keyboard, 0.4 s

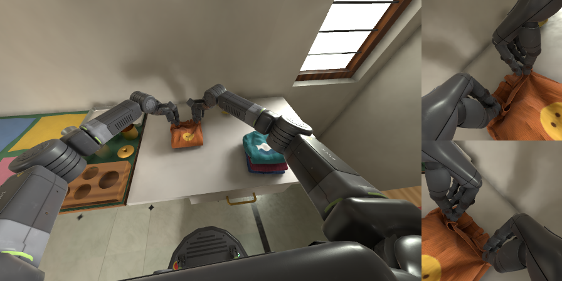R -76 504 561, -15 99 -9, -53 -1 85, 0, tips 16 37 125, 21 51 126, 6 52 126, -13 47 122, -27 49 109. L -175 503 535, 17 98 -4, -27 0 -96, 0, tips 15 -45 123, 22 -49 125, 6 -52 126, -13 -47 121, -27 -49 110. Base. Head -8 48. Camera 1384, 0 77 64, 100 -1 0

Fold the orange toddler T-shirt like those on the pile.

R> f6 w6 L> a1 f5 w11
